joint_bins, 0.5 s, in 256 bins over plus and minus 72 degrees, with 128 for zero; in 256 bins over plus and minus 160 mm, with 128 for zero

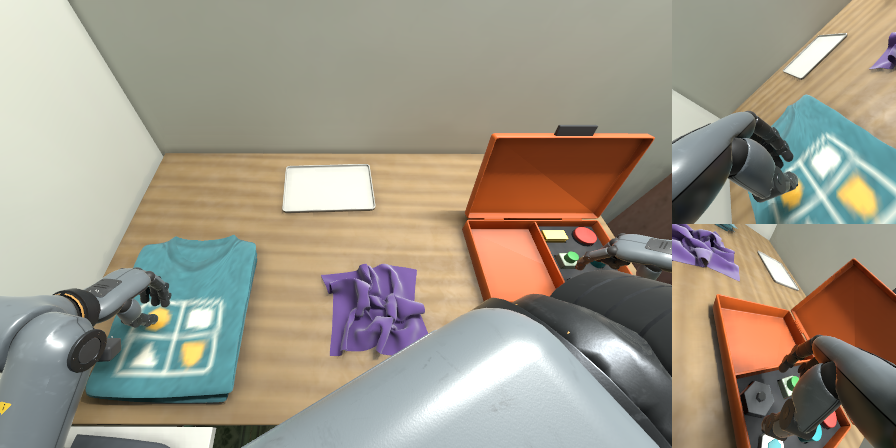R joints -51 35 57 93 96 -77 -72, 95 -665 83, 1 -1 -100, 97 23 0, 40, tips 17 8 124, 27 85 125, 6 44 70, -13 40 63. L joints -6 35 -20 136 31 -77 4, 437 165 127, -2 1 -100, -81 58 2, 14, tips 17 -31 124, 25 -62 125, 6 -62 125, -14 -63 121. Torso joints 711. Base. Camera 114 -35 656, 52 -28 -81, -47 -88 0

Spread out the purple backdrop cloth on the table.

128 127 134 132 127 122 132 103 128 128 128 128 127 128 128 128 130 128 128 129 128 128 128 128 128 128 128 38 128 128 128 128 128 128 128 128 128 128 128 128 128 128 128 128
